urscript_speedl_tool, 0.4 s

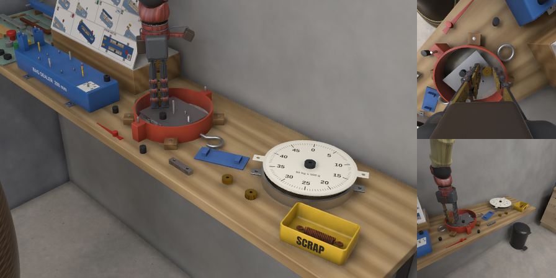R -127 670 1223, 0 100 -1, -13 1 99, 33. Camera 723, 0 55 84, 100 0 0

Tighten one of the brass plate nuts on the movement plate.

speedl(in_tool([-0.001, 0.002, 0.000, -0.02, 0.01, -1.05]), a=5)
rq_move(221)
